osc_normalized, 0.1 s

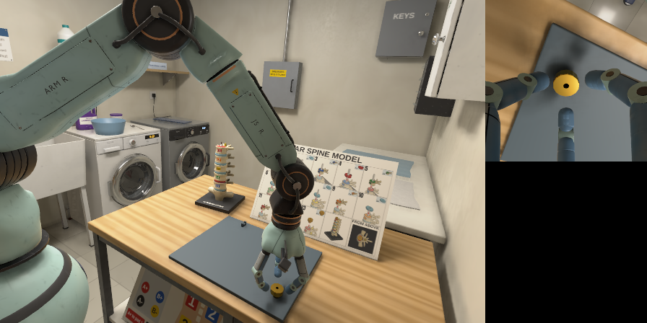R 258 -465 890, 0 0 -100, 26 97 0, 43, tips 0 -28 146, 26 15 146, -26 15 146. Base. Camera -220 -548 1314, 89 35 -30, 38 -92 6

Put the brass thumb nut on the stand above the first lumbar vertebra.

[-0.001, 0.000, -0.033, 0.000, 0.000, 0.000, 0.37, 0.000, 0.000, 0.000, 0.000, 0.000, 0.000, 0.000, 0.000, 0.000, 0.000, 0.000, 0.000]
